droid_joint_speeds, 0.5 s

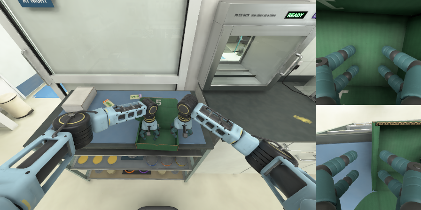R joints 47 28 -56 95 53 -101 -35, 469 -120 974, 1 0 -100, 6 100 0, 34, tips 19 -25 131, 19 25 131, -19 24 131, -19 -25 131. L joints 71 10 -97 60 85 -78 -40, 492 48 906, -15 2 -99, 1 100 2, 40, tips 19 28 131, 19 -28 131, -19 -24 130, -19 25 131. Torso joints 825. Base. Head 0 45. Camera 130 2 1528, 71 0 -71, 0 -100 0

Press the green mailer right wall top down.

[-0.04, -0.01, -0.03, -0.06, -0.04, 0.08, -0.04, 0.70, 0.000, 0.000, 0.000, 0.000, 0.000, 0.000, 0.000, 0.000, 0.000, 0.000, 0.000, 0.000, 0.00, -0.01, 0.00, -0.02, 0.00, 0.00, -0.01, 0.65, 0.000, 0.000, 0.000, 0.000, 0.000, 0.000, 0.000, -0.008, -0.001, 0.000, 0.007, 0.000, 0.000, 0.000, 0.000, 0.000, 0.00, 0.00]
